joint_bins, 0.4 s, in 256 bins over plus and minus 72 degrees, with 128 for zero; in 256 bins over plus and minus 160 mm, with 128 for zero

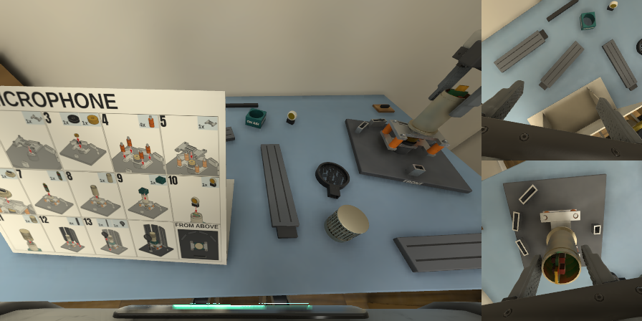R joints 112 67 -96 75 95 -106 103, 452 -470 168, 0 0 -100, -100 9 0, 58. L joints 135 38 -98 74 121 -103 -3, 464 197 361, 18 -18 -97, -71 -70 0, 110. Torso joints 294. Base. Head 0 50. Camera 117 0 362, 64 0 -77, 0 -100 0

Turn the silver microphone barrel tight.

127 128 129 128 128 128 118 135 128 128 128 128 128 128 128 255 128 128 128 128 128 128
